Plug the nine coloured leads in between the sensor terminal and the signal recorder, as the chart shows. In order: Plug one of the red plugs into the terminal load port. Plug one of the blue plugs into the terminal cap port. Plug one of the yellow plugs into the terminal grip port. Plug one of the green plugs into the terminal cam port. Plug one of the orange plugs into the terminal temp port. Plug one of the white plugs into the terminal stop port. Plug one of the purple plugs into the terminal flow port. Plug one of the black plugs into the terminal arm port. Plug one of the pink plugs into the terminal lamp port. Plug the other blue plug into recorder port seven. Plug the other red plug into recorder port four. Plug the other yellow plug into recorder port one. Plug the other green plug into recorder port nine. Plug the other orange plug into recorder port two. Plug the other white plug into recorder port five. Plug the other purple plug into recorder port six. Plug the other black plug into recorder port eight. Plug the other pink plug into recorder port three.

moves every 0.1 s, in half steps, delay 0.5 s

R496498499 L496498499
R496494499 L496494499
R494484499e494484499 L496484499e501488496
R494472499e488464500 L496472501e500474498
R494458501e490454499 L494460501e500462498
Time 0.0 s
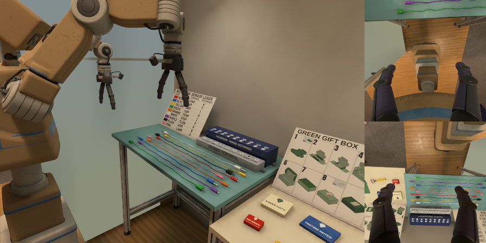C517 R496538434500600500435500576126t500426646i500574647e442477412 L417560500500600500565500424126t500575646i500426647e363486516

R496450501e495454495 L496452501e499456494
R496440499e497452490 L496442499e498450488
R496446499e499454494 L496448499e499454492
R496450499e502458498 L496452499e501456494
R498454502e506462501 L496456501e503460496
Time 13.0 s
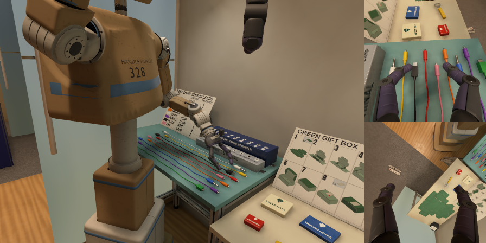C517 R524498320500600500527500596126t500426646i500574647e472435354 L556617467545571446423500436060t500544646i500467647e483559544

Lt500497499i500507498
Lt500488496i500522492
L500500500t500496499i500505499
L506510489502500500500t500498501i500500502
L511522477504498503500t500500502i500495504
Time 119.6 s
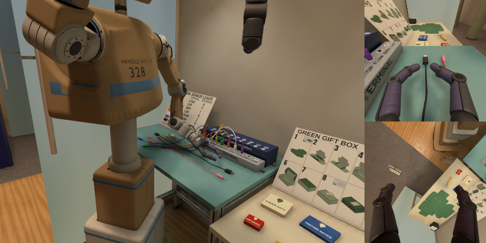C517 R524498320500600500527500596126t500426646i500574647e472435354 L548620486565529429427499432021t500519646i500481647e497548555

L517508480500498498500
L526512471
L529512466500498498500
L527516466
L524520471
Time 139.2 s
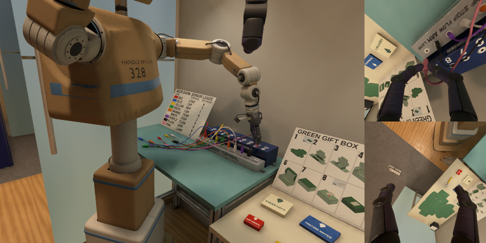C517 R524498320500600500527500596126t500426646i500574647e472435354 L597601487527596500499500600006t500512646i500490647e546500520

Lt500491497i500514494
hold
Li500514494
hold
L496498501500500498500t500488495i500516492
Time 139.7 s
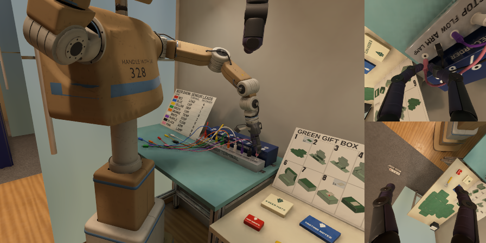C517 R524498320500600500527500596126t500426646i500574647e472435354 L597608487528596500499500600006t500513646i500490647e546506518

L496500501499500494500t500485493i500521489
L494502501498500488500i500522489
L492504501496500485500t500485493
L494504501496500485500t500482491i500526486
L494506501t500479489i500530482
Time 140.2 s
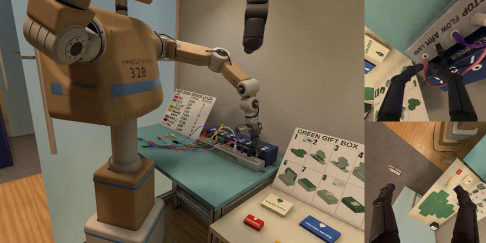C517 R524498320500600500527500596126t500426646i500574647e472435354 L597608487529596500499500600007t500513646i500489647e546506518

L496508501t500476487i500534479
L496506499t500474485i500538475
L496504501t500471483i500541471
L496504501t500470482i500542469
L497504504t500471482
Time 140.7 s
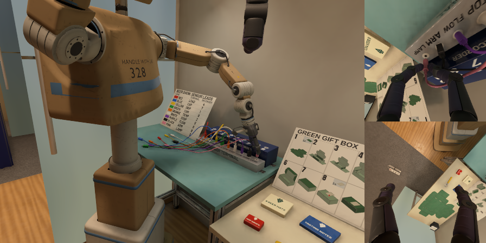C517 R524498320500600500527500596126t500426646i500574647e472435354 L596609487538592498499502600006t500512646i500490647e545507522

L497504504
L495504503
hold
Lt500478486i500535474
L498500502
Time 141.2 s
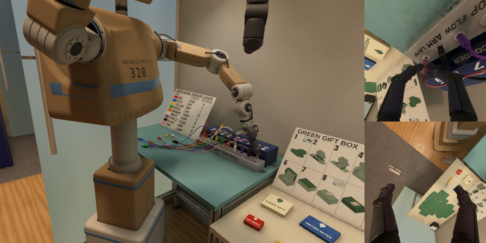C517 R524498320500600500527500596126t500426646i500574647e472435354 L597611487538592498499502600005t500511645i500490646e545509522

L498496502t500503504i500500503
hold
Lt500501503i500502502
Lt500496501i500506500
Lt500495500
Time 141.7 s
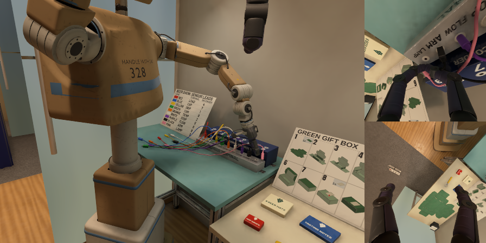C517 R524498320500600500527500596126t500426646i500574647e472435354 L596612487538592498499502600000t500505642i500496644e545509522

Lt500493499
Lt500487494i500520490
Lt500476486i500536476
Lt500468477i500548460
Li500547461
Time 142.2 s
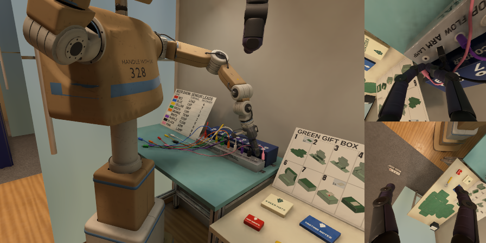C517 R524498320500600500527500596126t500426646i500574647e472435354 L596611487538592498499502600000t500506648i500494649e545509522

hold
Lt500470479
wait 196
L500496498493488505500t500473482i500544465
L504492499484474512500t500488491i500526482
L504492499480468515500t500507499i500500495
L506490499480468515500t500515500i500487498
L504492499482468516500t500515501
L504492499480468515500t500513501
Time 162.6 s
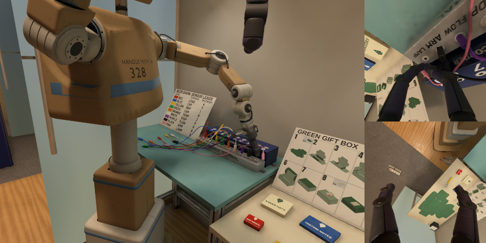C517 R524498320500600500527500596126t500426646i500574647e472435354 L596611487538592498498503600000t500503646i500494649e545509522

L504492501480470513500t500509501i500495501
L504492501480470513500
L502494500482468514500
L502496498482468516500t500501500
L504496499480470513500t500499500
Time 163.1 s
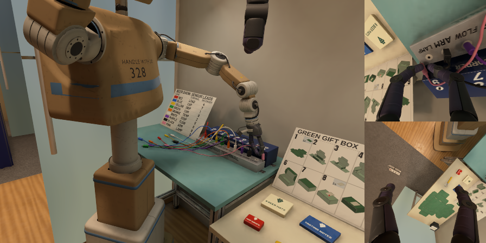C517 R524498320500600500527500596126t500426646i500574647e472435354 L598610486525596490465519592019t500519646i500483646e544511522

L504496499480470513500
L502496498480468513500t500498500
L503496496482470514500t500497500
L500496498489482508500
Lt500498500
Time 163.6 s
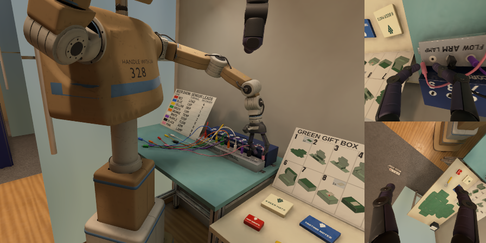C517 R524498320500600500527500596126t500426646i500574647e472435354 L600609485517596478438528573025t500523646i500482647e544514520

Lt500498500
L494496501
hold
hold
hold
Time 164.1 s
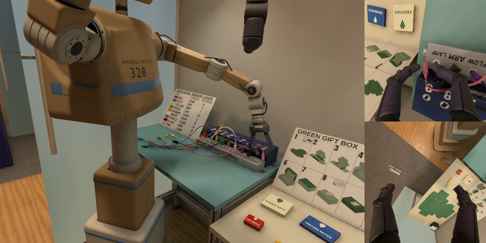C517 R524498320500600500527500596126t500426646i500574647e472435354 L602609485513594469422529556022t500520646i500482647e544516517

hold
L494496501
L492496501
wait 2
L494496501
Lt500501501
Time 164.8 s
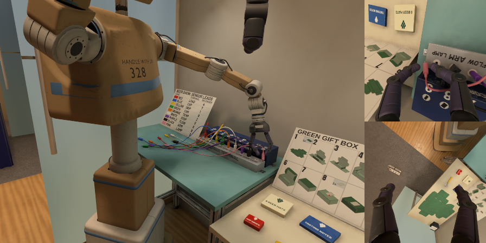C517 R524498320500600500527500596126t500426646i500574647e472435354 L602609485513594470422529556020t500518646i500482647e544516518

L497500504499504496500
L501506506498510488500t500501500
L503512510498510488500
L504516515499506492500
L504516513t500502500
L502514512
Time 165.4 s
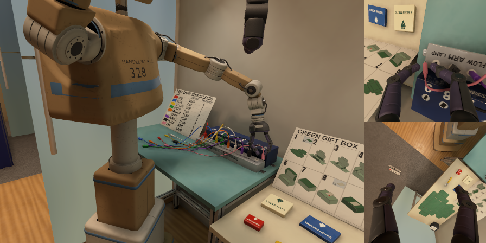C517 R524498320500600500527500596126t500426646i500574647e472435354 L601609485514594469423529556020t500519646i500482647e543516519

L501510510
Lt500503501
Lt500503501
hold
L493502505t500503500
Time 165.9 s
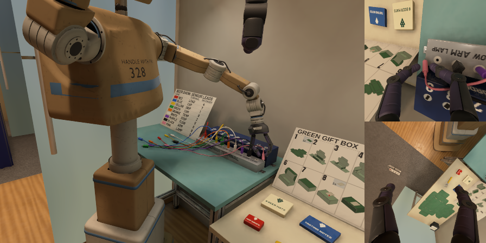C517 R524498320500600500527500596126t500426646i500574647e472435354 L604612486518593468428534560019t500517646i500482647e543519518

hold
hold
hold
Lt500501500
hold
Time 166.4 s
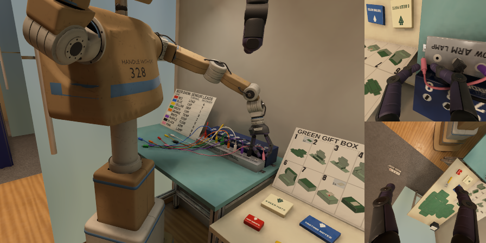C517 R524498320500600500527500596126t500426646i500574647e472435354 L604613487518593468428534560021t500519646i500482647e543519517

hold
L494500501498498500500
L496500501497496504500
L496500501495494505500
L498498502495492503500t500500501e497508479
L495500503495492503500
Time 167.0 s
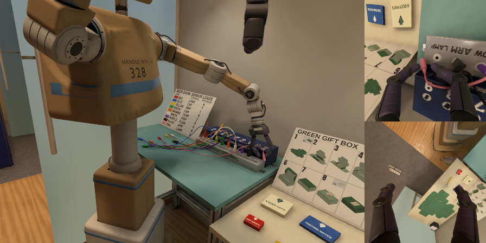C517 R524498320500600500527500596126t500426646i500574647e472435354 L604613487518593468428534560022t500520646i500482647e543519517

L496500501495492503500
L496500501496494501500
hold
hold
L496500499t500493499i500505500
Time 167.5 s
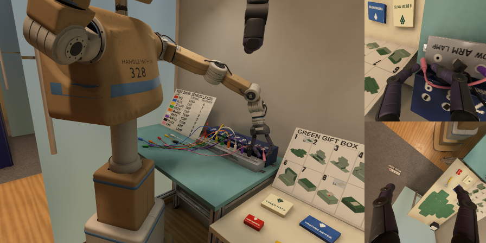C517 R524498320500600500527500596126t500426646i500574647e472435354 L605613488515593467424533556021t500520647i500482647e542521512

L496500497
Lt500494500i500505500
Lt500495500i500506500
Lt500495500i500501500
Lt500496498i500506498
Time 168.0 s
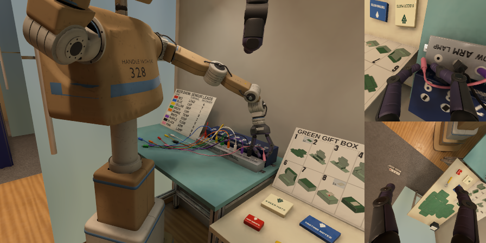C517 R524498320500600500527500596126t500426646i500574647e472435354 L605613487515593466422532553019t500518647i500482647e542522510

Lt500493497i500512496
Lt500490495i500517493
Lt500490496
hold
Lt500489496i500517493
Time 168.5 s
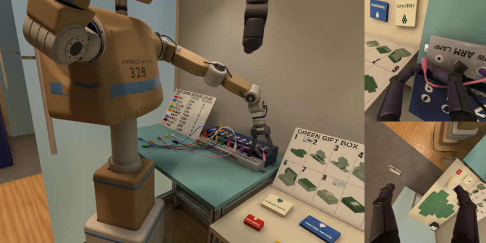C517 R524498320500600500527500596126t500426646i500574647e472435354 L605613487515593465422533553009t500512646i500486647e542522509

L492494501t500488495i500518492
L492490501500502500500
L494484499504506499500
L492480497508512499500
L490480499514520498500
L488480498521528497500
L486484498525532496500
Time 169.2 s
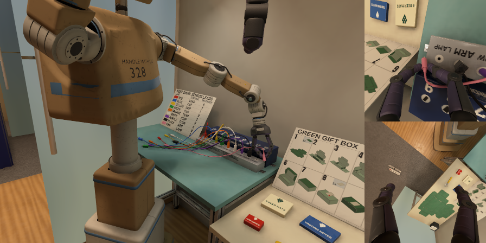C517 R524498320500600500527500596126t500426646i500574647e472435354 L605613487515593465422533553007t500511646i500487647e542522510

L486486500523534493500
L484488502522534491500
L484488502522534489500
L484490502522534489500
L482492501520534489500
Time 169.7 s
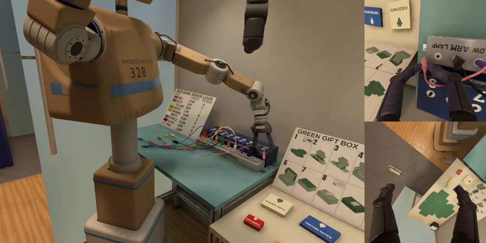C517 R524498320500600500527500596126t500426646i500574647e472435355 L605610487511596475434526570007t500511646i500487647e543517506

L484492502518534486500
L484492502518534486500
L484494502516534486500
L484496502514532486500
L484498502512528486500e497498522
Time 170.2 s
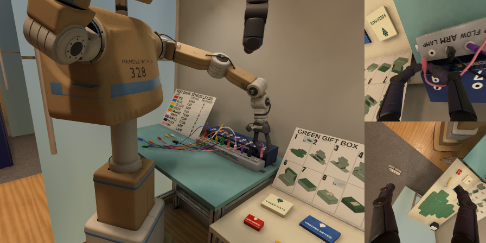C517 R524498320500600500527500596126t500426646i500574647e472435355 L602608487515598491462514591007t500511646i500487647e545510511

L486498502508522489500
L488500502505512495500
L492502503
hold
hold
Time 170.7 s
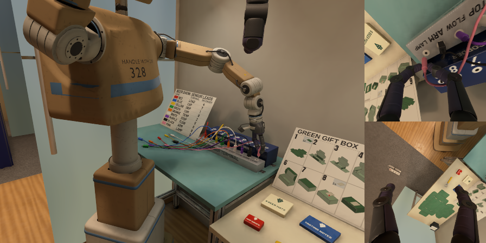C517 R524498320500600500527500596126t500426646i500574647e472435354 L599607487528596500495502600007t500511646i500487647e546506517

hold
hold
hold
L498498502500500498500
hold
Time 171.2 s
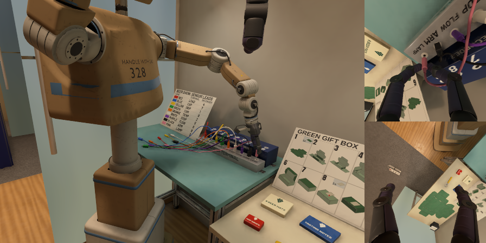C517 R524498320500600500527500596126t500426646i500574647e472435354 L597608488530595500500500600007t500511646i500487647e546507519

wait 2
L498498502500500498500t500487494i500521491
L498498500501500494500
L498500500501500490500i500521490
L498500500502500488500t500486494
L496502501501500490500
L496504501
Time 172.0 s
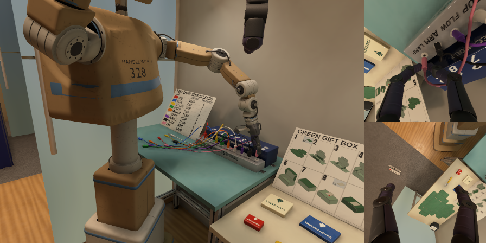C517 R524498320500600500527500596126t500426646i500574647e472435354 L598608488532595500500500600007t500511646i500487647e546507519

L498504502
L498504500
L498504500
L498502502
L498502502
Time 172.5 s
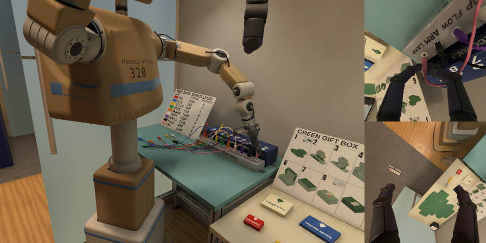C517 R524498320500600500527500596126t500426646i500574647e472435354 L598609488539592502500498600007t500511646i500488647e545508520

L496502501
L496502499
L498502502
hold
hold
